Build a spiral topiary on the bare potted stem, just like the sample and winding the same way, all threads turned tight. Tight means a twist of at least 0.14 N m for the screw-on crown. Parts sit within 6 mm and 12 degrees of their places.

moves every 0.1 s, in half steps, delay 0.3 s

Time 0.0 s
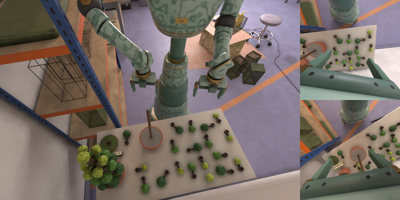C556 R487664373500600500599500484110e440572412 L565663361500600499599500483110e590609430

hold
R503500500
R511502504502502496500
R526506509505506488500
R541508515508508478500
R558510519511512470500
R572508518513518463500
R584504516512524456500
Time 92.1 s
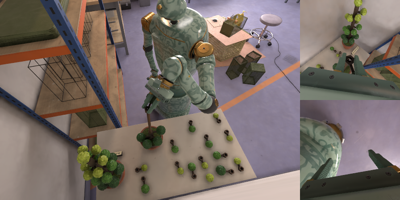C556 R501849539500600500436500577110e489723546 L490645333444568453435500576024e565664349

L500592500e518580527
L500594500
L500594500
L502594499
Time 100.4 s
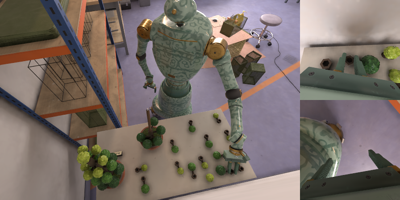C556 R487849517500600500413500550110e473723519 L608751283490568428401500513024e629706394

L424430530500510500500e496504501
L420428536500516500500e496502498
L420424539500518500500e496498493
L421424540503518500500e496492485
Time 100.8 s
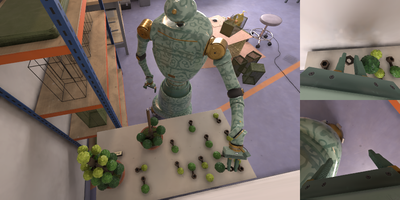C556 R487849517500600500413500550110e473723519 L600736286489568428401500516024e631706394

L423424539503520500500e493490482
L424424540501520502500
L424424543501520502500
L425424542500518500500e481484469
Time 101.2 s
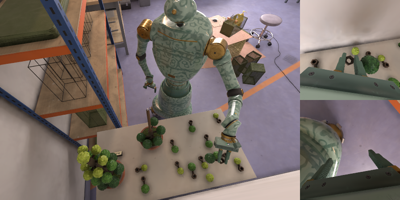C556 R487849517500600500413500550110e473723519 L583720295480569430404500528024e629705392

L425422542500518500500e473482462
L424422543501520502500e471478459
L425422542501520502500e467474455
L425422542501520502500e461470454
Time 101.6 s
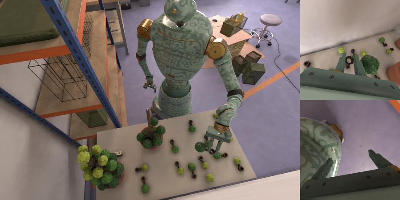C556 R487849517500600500413500550110e473723519 L567703304471569433409501541024e626702386

L424424543501520502500e457466452
L425424542500518500500e453460453
L425424542500518500500e450456453
L425422542500518503500e447452456
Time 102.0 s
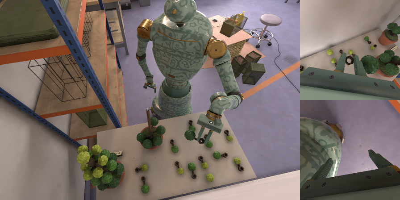C556 R487849517500600500413500550110e473723519 L553689313463569438414500552024e620697379

L423424542500520503500e445450460
L424426540500520500500e441446464
L424426540500518500500e436442468
L423426542500518503500
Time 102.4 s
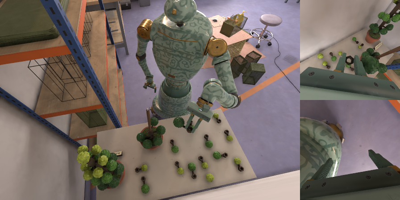C556 R487849517500600500413500550110e473723519 L535670323454569444423500564024e606685367

L421426540500516503500
L423428539498510501500
L424430537498506501500e427436491
L429436534e428440498
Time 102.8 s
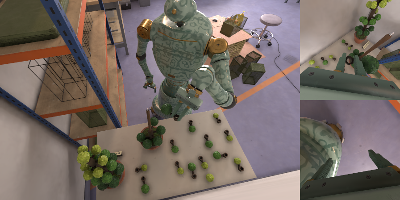C556 R487849517500600500413500550110e473723519 L519655332446568451432500574024e592671360

L441448526e442450502
L456462519e457462505
L476478509e475482505
L493492504
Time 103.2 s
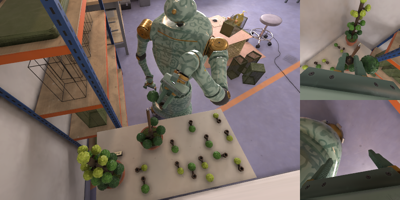C556 R487849517500600500413500550110e473723519 L503640340445568452435501576024e578658360

hold
hold
hold
hold
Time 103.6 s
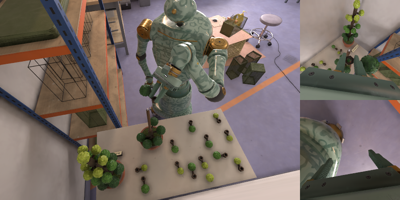C556 R487849517500600500413500550110e474723519 L498637342444568452435500576024e574656360

hold
L503500500
hold
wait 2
L488500489502500499500
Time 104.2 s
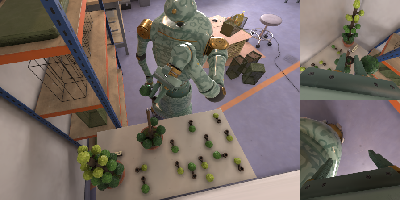C556 R487849517500600500413500550110e474723519 L498637341444568452435500576024e575656360

L476500478
L474500478500500497500
L478500480
L480500480
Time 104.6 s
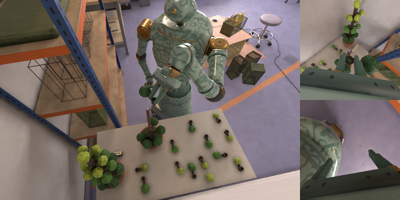C556 R487849517500600500413500550110e474723519 L496637339445569453435500576024e572655361

L480502480502500499500
L486506486
L491510492
L497518497
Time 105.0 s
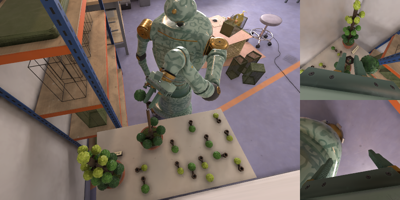C556 R487849517500600500413500550110e474723519 L491637334446570453435501576024e567655363

L500522500
L501524502
L501526502
L500536500
